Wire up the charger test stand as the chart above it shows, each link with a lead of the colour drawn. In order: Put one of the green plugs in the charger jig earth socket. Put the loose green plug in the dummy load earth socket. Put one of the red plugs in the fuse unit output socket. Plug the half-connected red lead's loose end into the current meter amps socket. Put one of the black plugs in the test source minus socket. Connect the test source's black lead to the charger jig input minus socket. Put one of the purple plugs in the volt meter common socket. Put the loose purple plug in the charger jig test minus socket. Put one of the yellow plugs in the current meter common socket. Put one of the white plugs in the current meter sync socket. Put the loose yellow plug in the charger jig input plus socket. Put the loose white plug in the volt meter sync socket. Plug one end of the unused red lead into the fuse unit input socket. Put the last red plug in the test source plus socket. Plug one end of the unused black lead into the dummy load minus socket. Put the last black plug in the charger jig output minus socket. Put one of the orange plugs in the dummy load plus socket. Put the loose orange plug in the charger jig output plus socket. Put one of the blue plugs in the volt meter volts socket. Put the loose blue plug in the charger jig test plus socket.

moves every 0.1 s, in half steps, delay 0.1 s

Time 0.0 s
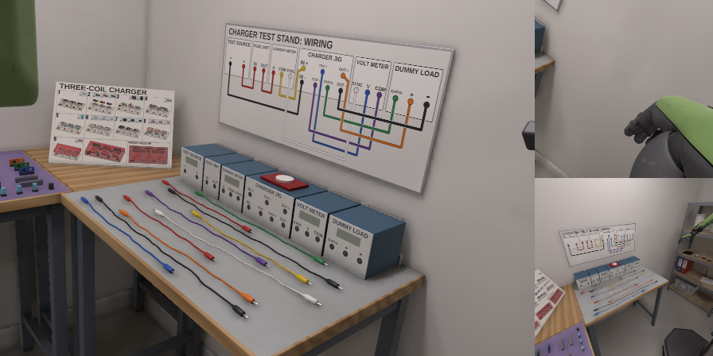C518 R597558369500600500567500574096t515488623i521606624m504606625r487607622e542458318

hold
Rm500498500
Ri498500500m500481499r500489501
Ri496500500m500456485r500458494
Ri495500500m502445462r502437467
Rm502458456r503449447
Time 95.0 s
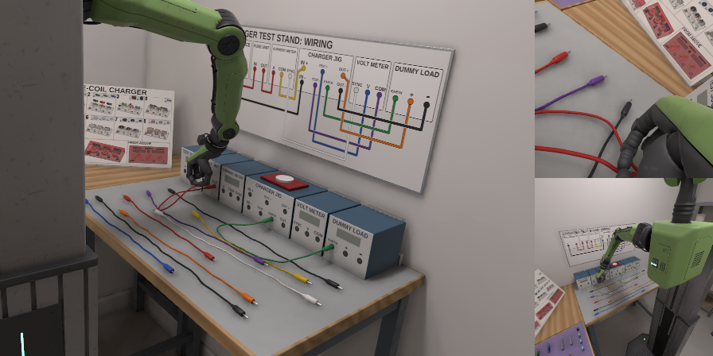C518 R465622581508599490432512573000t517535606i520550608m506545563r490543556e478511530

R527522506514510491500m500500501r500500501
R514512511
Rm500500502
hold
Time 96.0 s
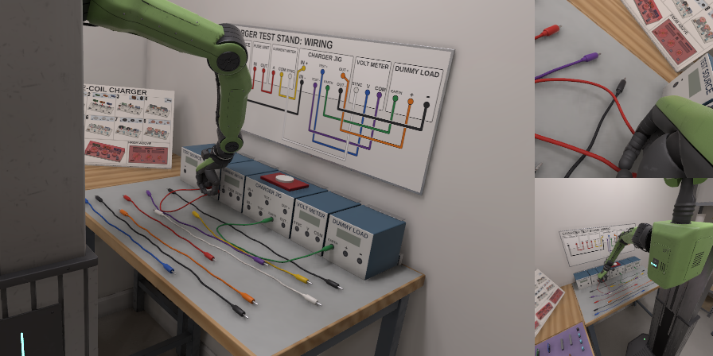C518 R470626581512599498436509577000t517535606i519550609m506545565r490543557e479516526

R507498506504498503500
R505500505504500503500
R505500503504500503500
Rt501505498
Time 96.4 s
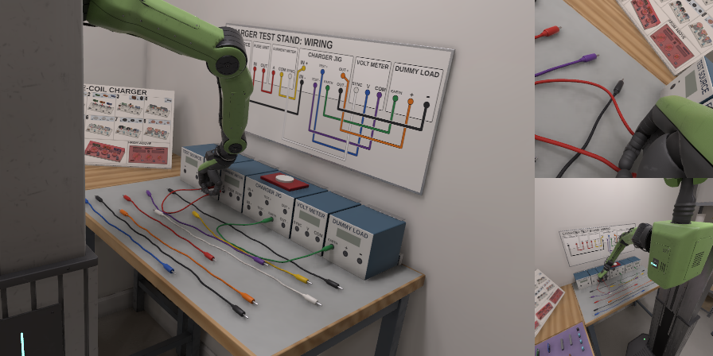C518 R471626582509600501435506576000t517535606i519550609m506545565r490543557e479517525

Rt501506498i502494496
Rt501507497i502493495m500500499r500500499
hold
Rt500508496i499492494m500500498
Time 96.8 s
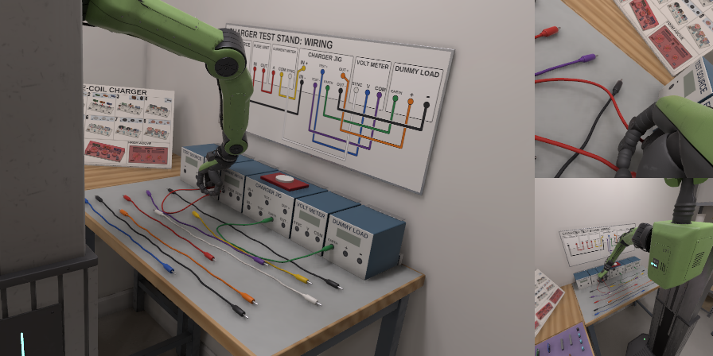C518 R471626582509600501435505576000t518536606i520550609m506545564r490543557e479518524

R504498503t500509496i502491493
hold
hold
hold
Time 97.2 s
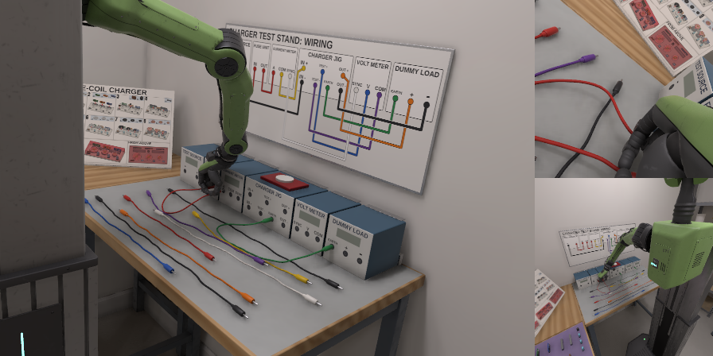C518 R471626582509600501435505576000t518536606i520550609m506545563r490543556e479518524

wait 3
R505498505500504498500
R507500508500506498500
hold
hold
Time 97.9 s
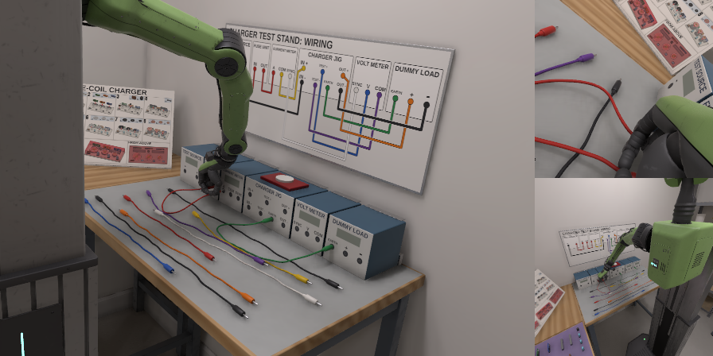C518 R471626583509600501437505577000t518536606i520550609m506545563r490543556e479518524

hold
hold
R500500498498500500500
R493502492498500502500
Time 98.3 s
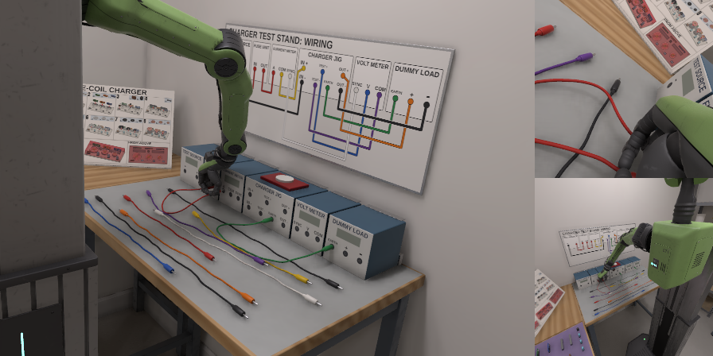C518 R471626583509600501437505577000t518536606i520550609m506545563r490543556e479518524

R491500492500496508500
R493498494501496513500t501506497i501493495
R498496498502496511500t501504498i501495496
R502498500503498507500m500500501
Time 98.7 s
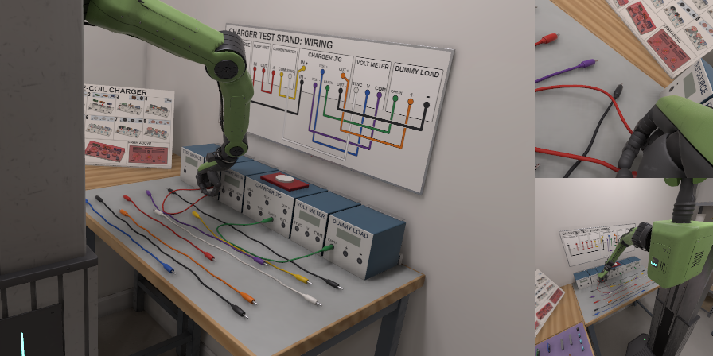C518 R470626581503600501435501576000t517536606i520550609m506545563r490543556e479519523

R503500505503500505500m500500502r500500501
R505500507505500503500
R507500506505500503500
R505498503504500503500
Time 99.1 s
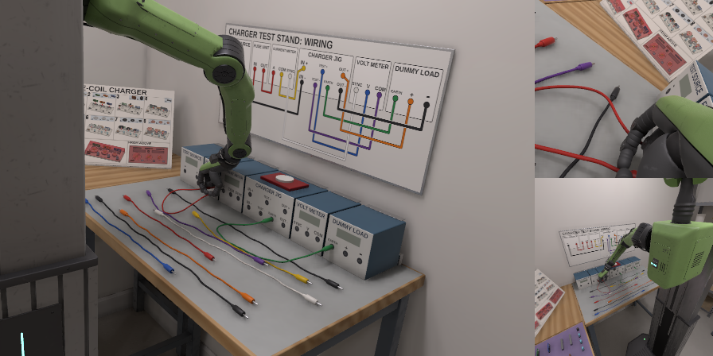C518 R471626583500600504434497575000t518536606i521550608m506545565r490543557e478522522

Ri499494496
hold
R504500503r500499501
Rt501506498i502493495
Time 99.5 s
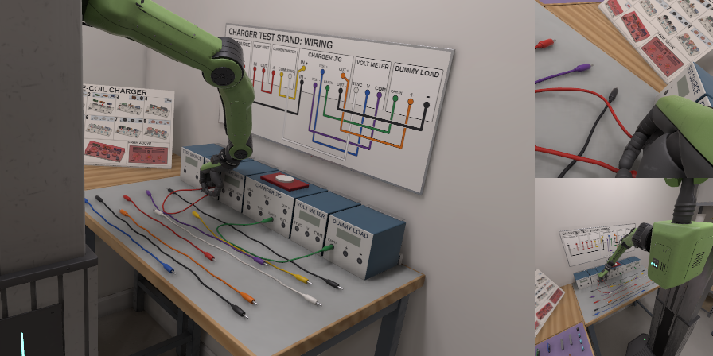C518 R471626583499600505434496575000t518535606i519551609m506545565r490542557e478522522

Ri502492494
R489490502498492498500t500507497
R465476503495480495500t500508497i502491494r500501499
R442462513493464492500m500500499
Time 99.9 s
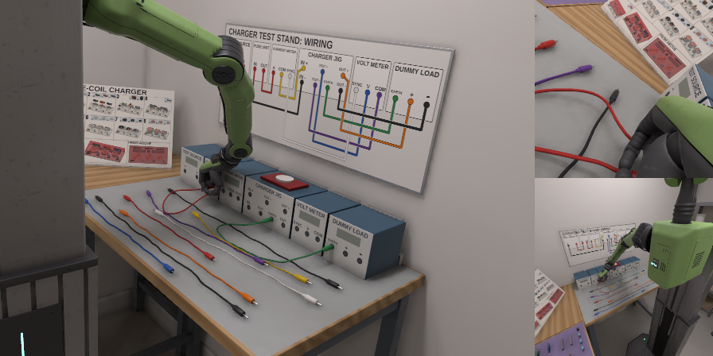C518 R468624583500600503430498571000t517536606i519551609m506545565r490542558e478519524

R433450529497452487500t501505498i502493495r500501498
R431450539504444482500t501504498i502494495r500500499
R427456536508442481500
R437488499510454490500i501494496m500500501r500500501
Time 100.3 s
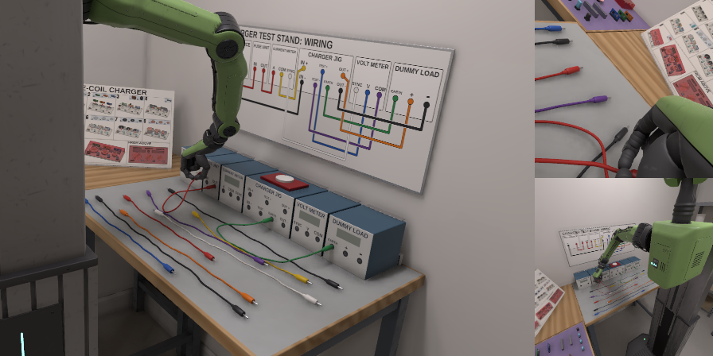C518 R454615590510599507409506541000t518536606i523549608m506545564r490543556e474506539

R458534448514480501500
R473566415519500508500
R471572412523508507500
R470562437524506503500
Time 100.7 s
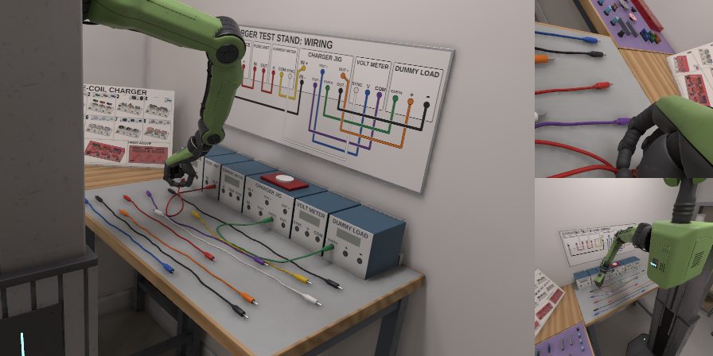C518 R447625577508598520406500535000t517536606i522549608m506545565r490543557e478516526

R474548470523502497500
R483534492519500496500r500499501
R490528500515500497500
R498520500508502500500
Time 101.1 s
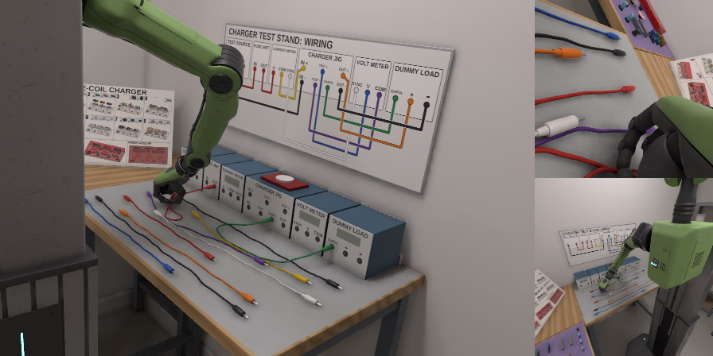C518 R443633574510594533407497536000t517536606i522549608m506545565r490542558e478528514

hold
R500502498
Rt501505499i499494496r500501499
Rt501505498m500500499
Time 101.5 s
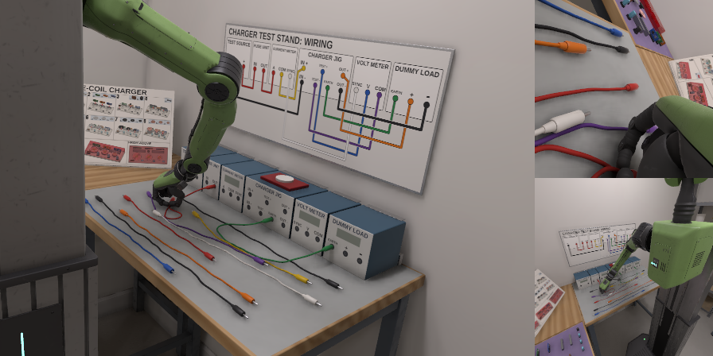C518 R443634574510593534407496536000t517536605i522549608m506545565r490542558e478530512

R502502498500500500500t501506498i499493495r500501498
R500500500
Rm500500499
Rt502507497
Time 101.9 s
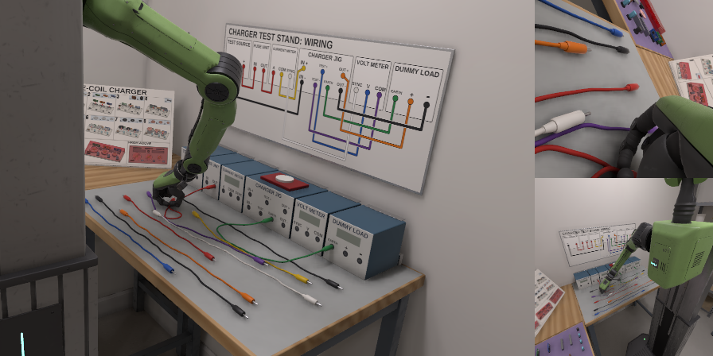C518 R442634574510593535407496536000t517536606i521550608m506545564r490543556e478530512

hold
R500500500
hold
hold
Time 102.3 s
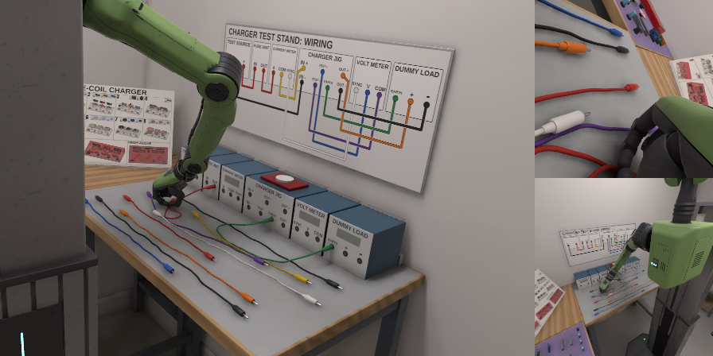C518 R442634574510593534407496536000t517536605i521550608m506545563r490543556e478530512

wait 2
Rt502504498i500495495m500500502r500499502
Rt501499500i499503498m500500506r500498506
Rt501496501i498511500m500497508
Rt501495501i498513500m500499508r500499506
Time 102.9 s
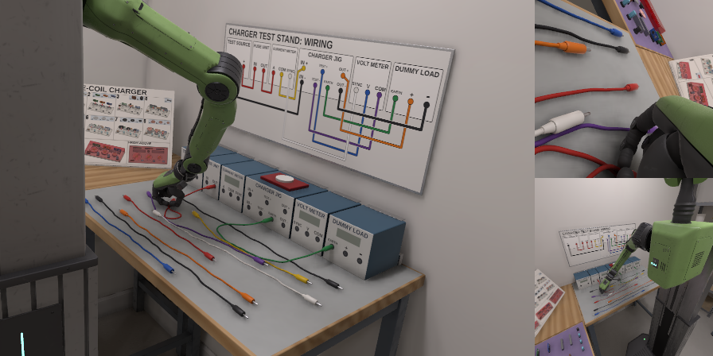C518 R442634574510593534407496536000t517536605i520553607m506544568r490541561e478530512

Rt501495501i498512501m500500506r500499505
Rt500496501i498505500
Rt500497501i498500500
R500498500i499498500
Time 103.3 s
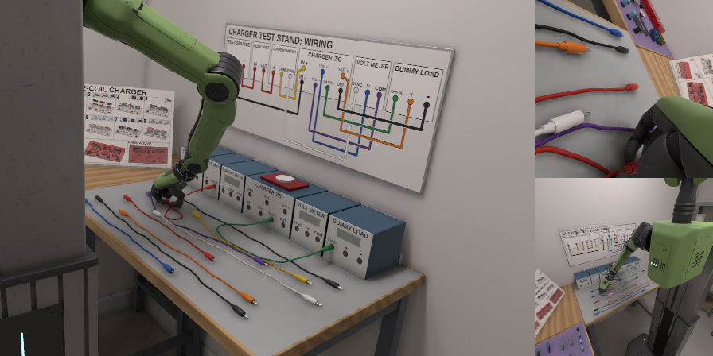C518 R442634574510593534407496536008t517531606i518564608m506544574r490540566e478530512

R504482509494498499500
R507466518490494500500i500499500
R506462530492494500500t500501500
R507472536t500502500
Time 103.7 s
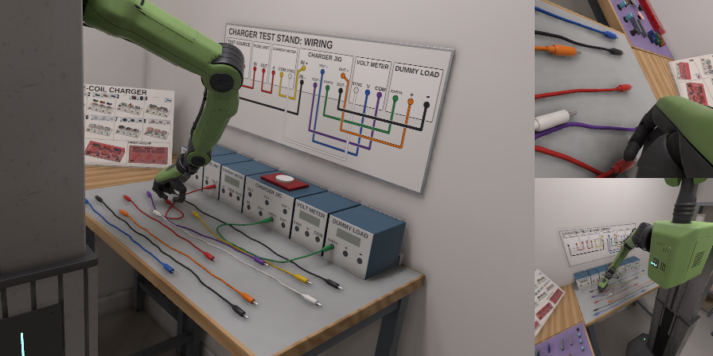C518 R443629577509595530406498534008t517530607i518562608m507544574r490540566e479523519

R505484527
hold
hold
hold
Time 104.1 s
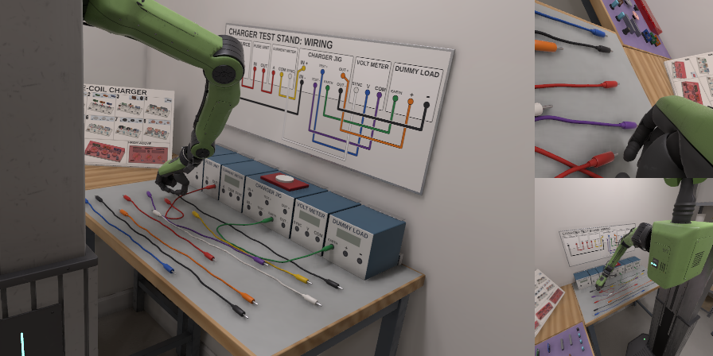C518 R444626581509595530406498534006t518532607i518562608m507544574r490540566e478521522

R500500500
R500500500500502500500
R500500500494514501500
R500500498487528501500
R500500500484542501500
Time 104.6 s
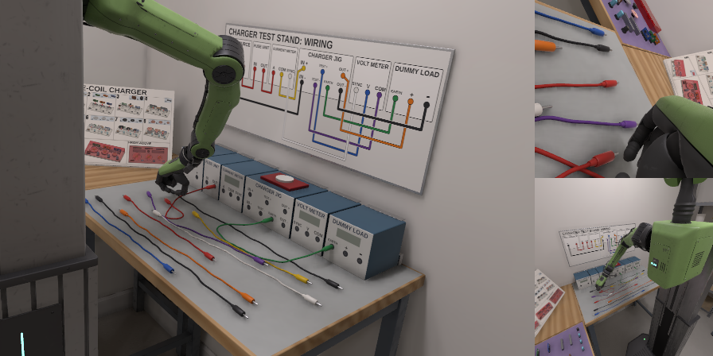C518 R444627581510596527408499540006t518532607i518562608m507544574r490540566e478521522

R500500500481550502500
R500500500483556505500
R498498500485558505500
R496498497489560506500
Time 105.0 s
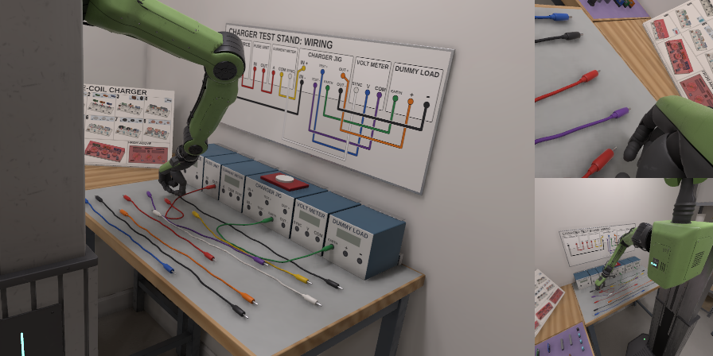C518 R445627580515598510428504570006t518532607i518562608m507544574r490540566e478519524

R496496497491560506500
R499496496494560507500
R499494496496560509500
R499496496498560510500
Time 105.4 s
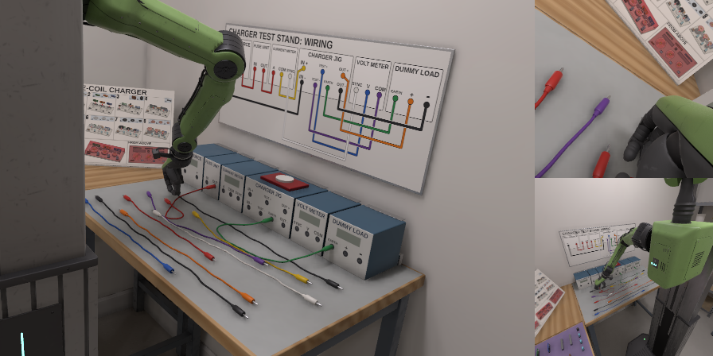C518 R444626579512599498463506593006t518532607i518562608m507544574r490540566e478519524

R499494494500558510500
R499494494501558513500
R500494492503558513500
R502494490505560513500
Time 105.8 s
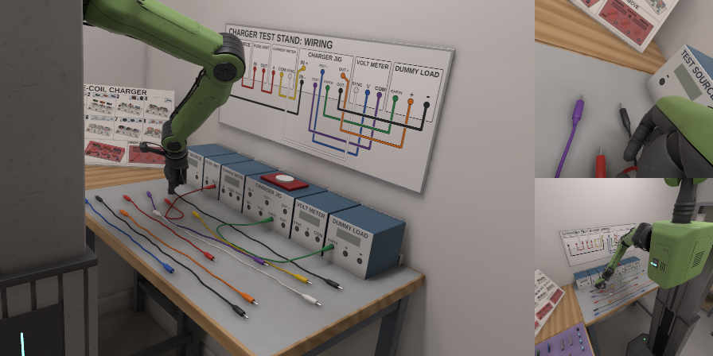C518 R444625578501600496504504600006t518532607i518562608m507544574r490540566e479521522

R504494489507560514500
R504494489507558514500
R503496484509558514500
R505498485509558514500
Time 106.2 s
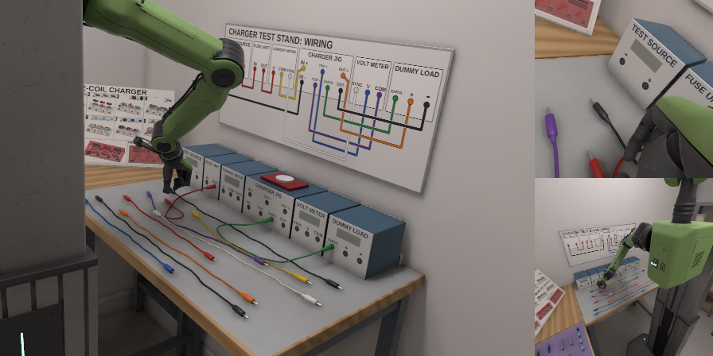C518 R444624576491600502544502590006t518532607i518562608m507544574r490540566e479524518

R506498483511556515500
R506498481509550514500
R504500482510546512500
R503502484508538510500
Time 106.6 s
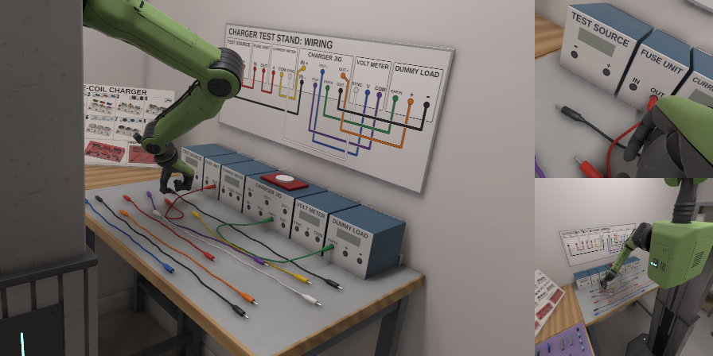C518 R445623572484598514574502567006t518532607i518562608m507544574r490540566e478529513

R502502488507530508500
R502500492503516505500
R499500496502506502500
hold
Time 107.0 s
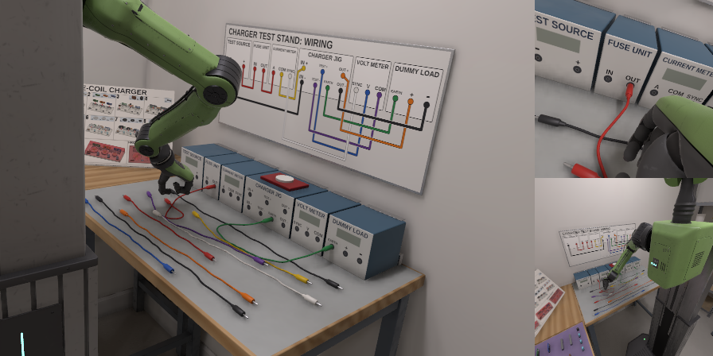C518 R445624571482596521585504553006t518532607i518562608m507544574r490540566e478531511

hold
R496508511500500500500t500497500i500503500
R492518521
R486526528500502502500
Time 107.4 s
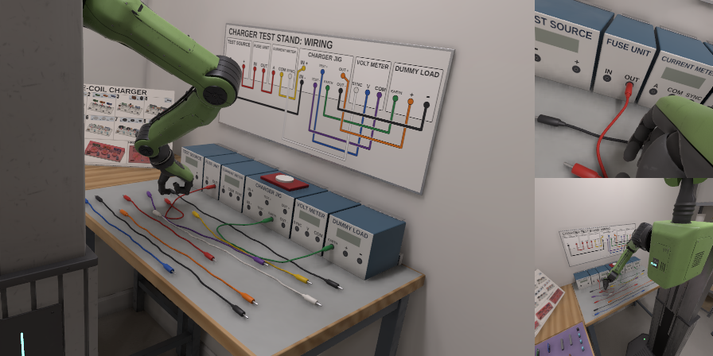C518 R445625572482596522585504553008t517530607i518564608m506544574r490540566e476535510

R484530527
R483532523499500504500
R487530516497500504500
R492526509
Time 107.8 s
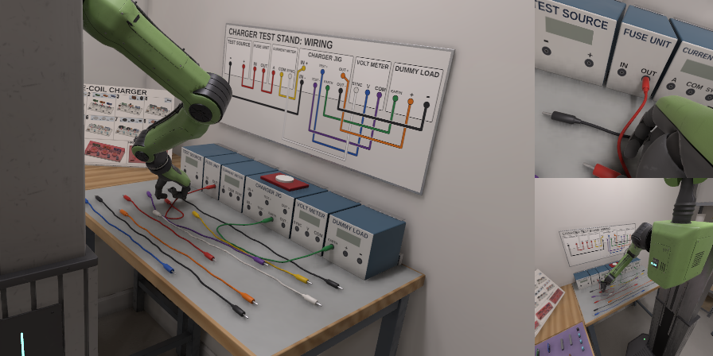C518 R442631577481596521585506552011t517529607i518565608m506544574r490540566e470544508

R495520505
R498510502
R498504500500500500500
hold
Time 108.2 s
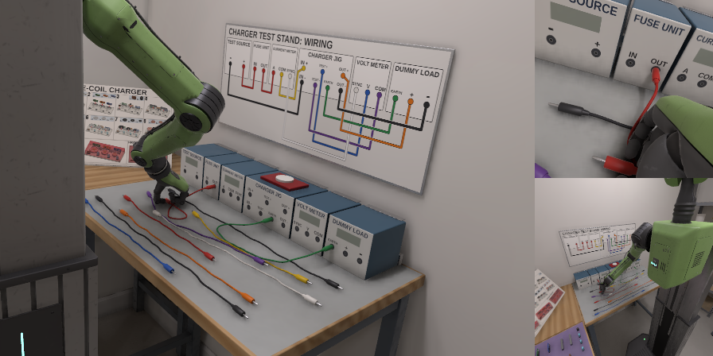C518 R441634578480596520585507552011t517529607i518566607m506544574r490540566e468546507

Ri499500501
Rt500504500i500497501
Rt500505500i500496501
Ri500501501
hold
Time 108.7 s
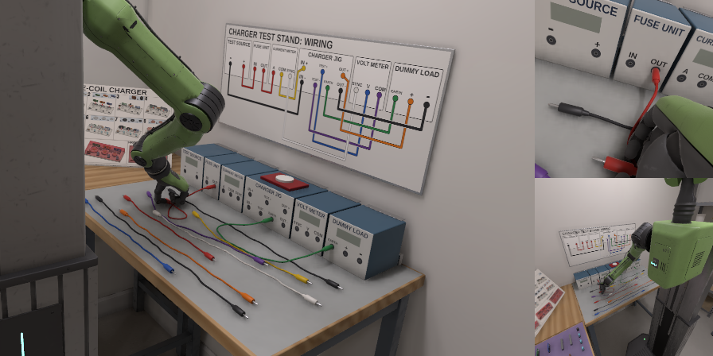C518 R441634578481596520585507552006t518533607i518564607m506544574r490540566e468546507

hold
Rt500501500
Rt500502500
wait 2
Rt500501500
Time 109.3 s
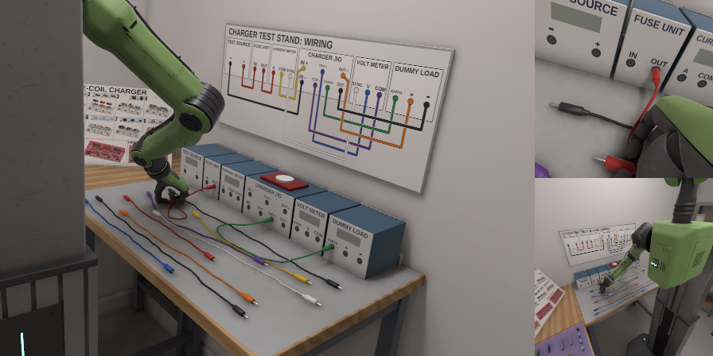C518 R441634578480596520585507552004t518536607i518566607m506544574r490540566e468546507

hold
Rt500499500
Rt500498499i500499500m500500499
Rt500499500i500498501m499500500
Rt500502500i500496501
hold
Ri500501501
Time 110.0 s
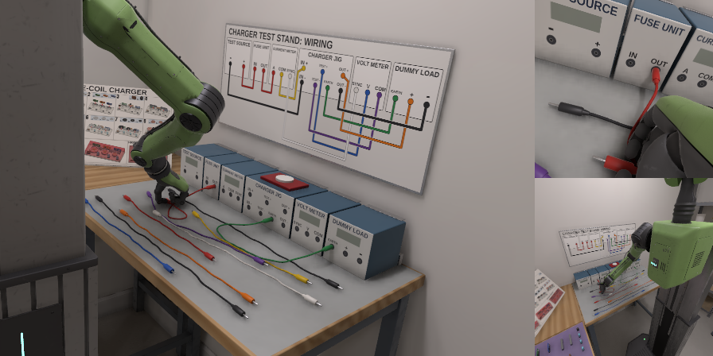C518 R441634578481596520585507552003t518536607i518564607m506544574r490540566e468546507

Rm501500500
hold
Rt500497499i500499500
Rt500500498i500496499m500500498r500500499
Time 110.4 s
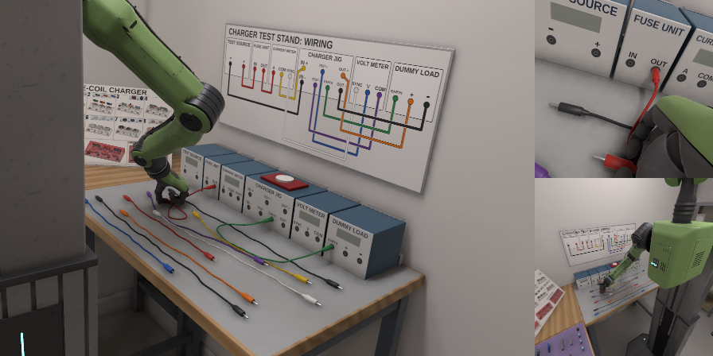C518 R441634578480596520585507552002t518537607i518565607m507544574r490540566e468546507

Rt500501500i500496501m499500500r500500501
Ri499501501m500500501
Rr500500501
hold
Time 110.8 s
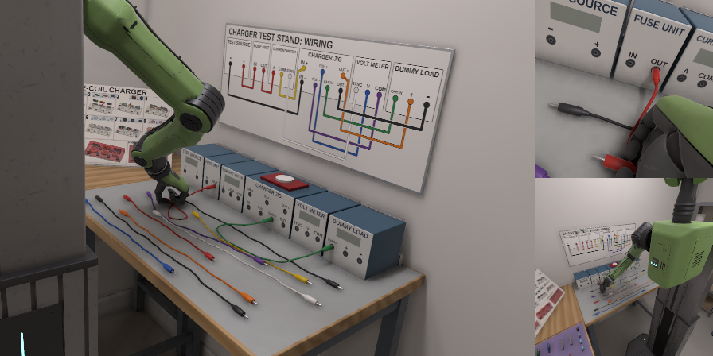C518 R441634578480596520585507552002t518537606i518564607m506544574r490540567e468546507

Ri500501501
Rt500498500
Rt500499499i500498500m500500499r500500499
Rt501502498i501495499m500500497r500500497
Rt501505497i501493498
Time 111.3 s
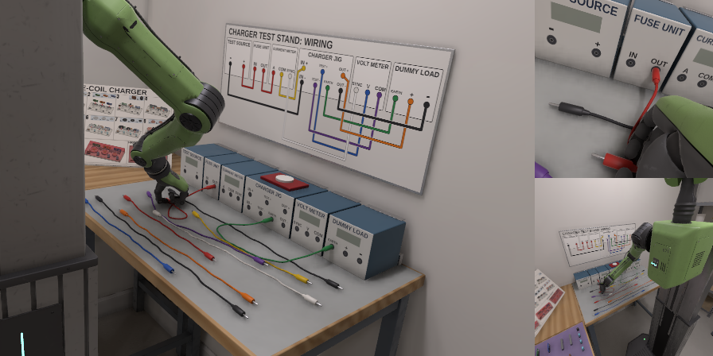C518 R441634578480596520585507552002t518537606i518564607m507544573r490540565e468546507

Rt501505497m500500497r500500497
Rm500500497r500500497
R496500501m500500497r500500497
R494494509500500498500m500500497r500500497
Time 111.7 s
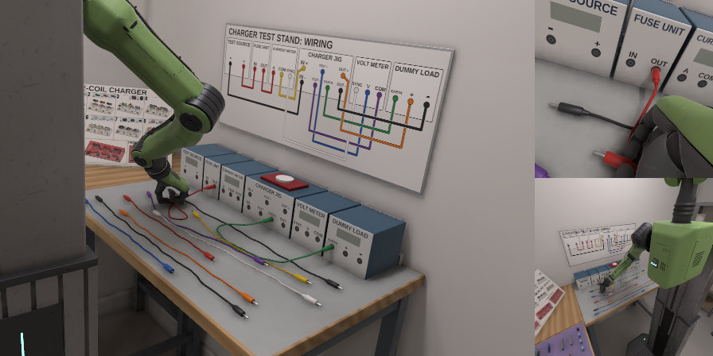C518 R441634578481596520585507552000t518539604i518563606m507544569r490540561e468546507

R490486520503500496500i501494498m500500497r500501497
R487488534503500495500t500504498m500500497
R486498540501500494500t500505498m500500497r500501497
R487508534499500496500i501495498m500500497
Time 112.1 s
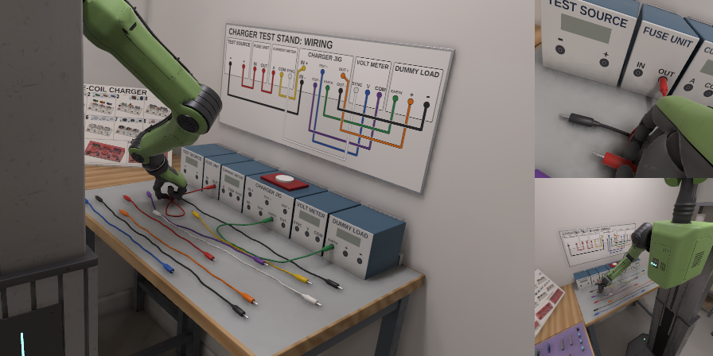C518 R439633584483596521585504552000t518538605i518561606m507544566r490541558e465549510

R489512524r500501498
R494510511m500501498
R497504504500500500500r500501499
hold
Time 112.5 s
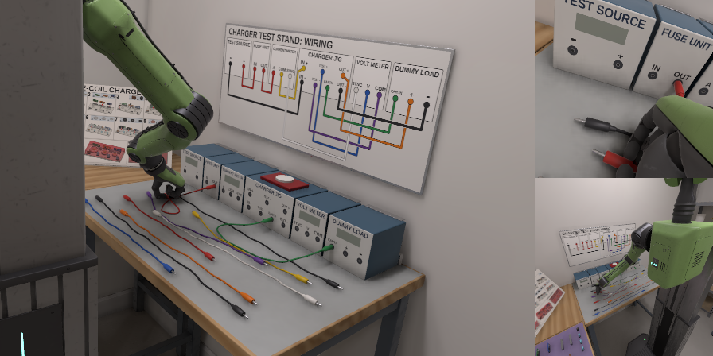C518 R438634587484597520586503552000t518539605i518561606m507545563r490542556e462552511

hold
Rt500504498m500500501r500500501
Rt500499500i500498500m500499505r500499504
Rt499493501i499501501m500499509r500499505
Rt499491502i499502501m499501508r500499505
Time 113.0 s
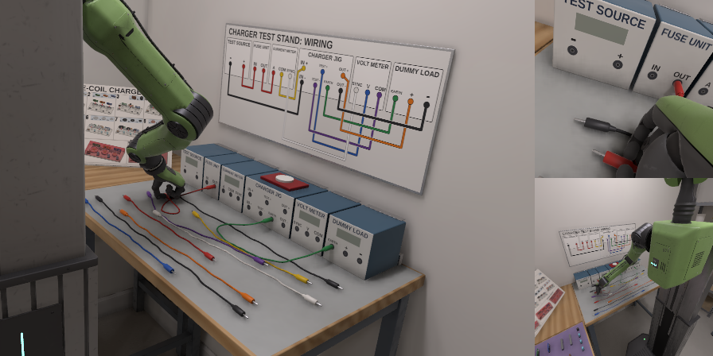C518 R438634587484597520586503552000t518538605i518561607m507544566r490542558e462552511

Rt499492501i499503501m499500506r500499506
Rt500496501m500500502r500499505
R505490495t500499500i499503501m500500502
R513472484502500498500m500500501
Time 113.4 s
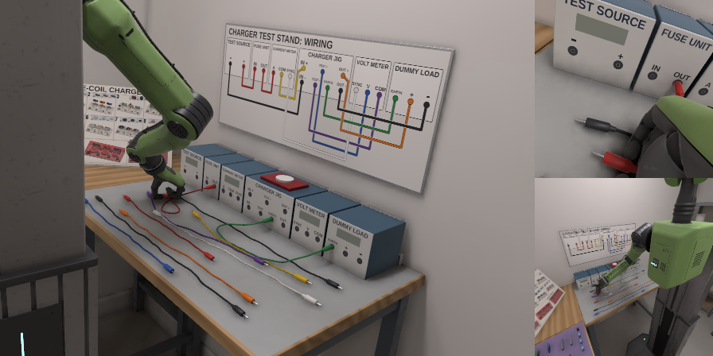C518 R437634587484597520586503552009t517530607i518563607m506544573r490540565e462551511

R518464473505498497500i500501501r500500501
R520472461i500499500
R517484467500500500500
R508494481
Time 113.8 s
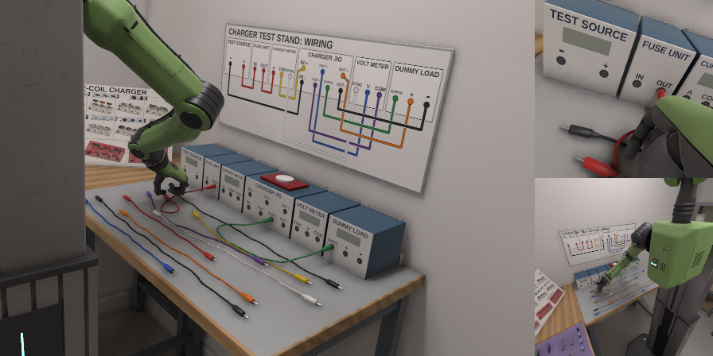C518 R441628581485596522585501552009t517530606i518565608m506544574r490540566e470543510

hold
hold
hold
R496510511t500501499i500498499
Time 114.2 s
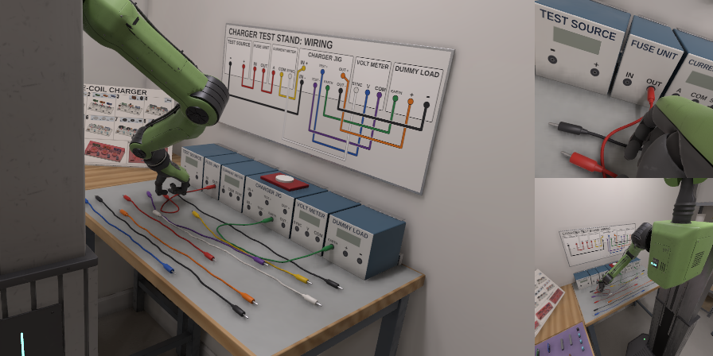C518 R442628580485596522585501552009t517530606i518564608m506544574r490540566e471543510

R494518521500498502500t501504498i501496498m500500499r500500498
R491526525499498504500t500501499i500499499m500500501r500500499
R492528519t500503499i500497499m500500499r500500499
R496524511498498502500t500505498i501495498m500500497r500500497
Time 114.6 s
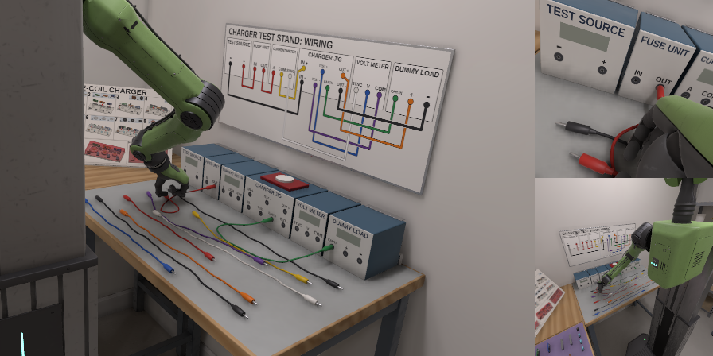C518 R440632584483596521585503553006t518532605i518562607m506544574r490540565e466548510

R497520504498498502500t500506498i501494498
Rt500498502i500502502m500500502r500500502
Ri499504503m500500502
Rt500494504i499505503m500500502
